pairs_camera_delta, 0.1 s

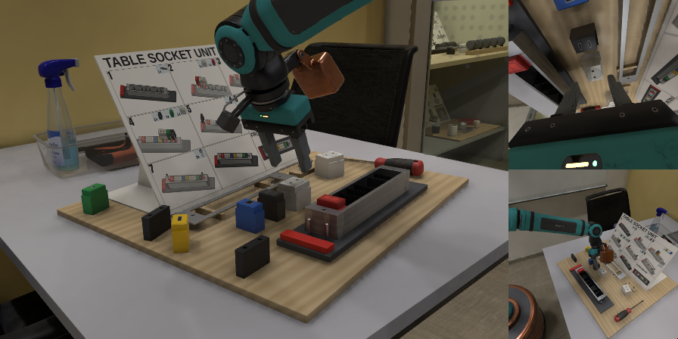R 60 -14 819, 29 77 57, -77 -17 62, 52. Camera 335, -3 -95 -30

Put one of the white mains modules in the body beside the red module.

position x=+0 y=+1 z=+3 rotation rx=+0.5 ry=-0.1 rz=+0.2 grip=-2
